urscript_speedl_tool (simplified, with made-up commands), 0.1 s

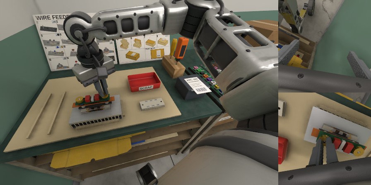R -135 274 279, 0 100 0, -68 0 -73, 8. L -313 162 -289, 0 100 0, -86 0 -51, 110. Base. Head -30 45. Camera 408, 0 70 71, 100 0 0

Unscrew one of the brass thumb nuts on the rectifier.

right: speedl(in_tool([0.000, 0.000, 0.000, 0.01, 0.01, 2.20]), a=5)
right: rq_move(234)
left: speedl(in_tool([0.000, 0.000, 0.000, 0.00, 0.00, 0.00]), a=5)
left: rq_move(0)
set_base([0.000, 0.000, 0.00])
set_head([0.00, 0.00])
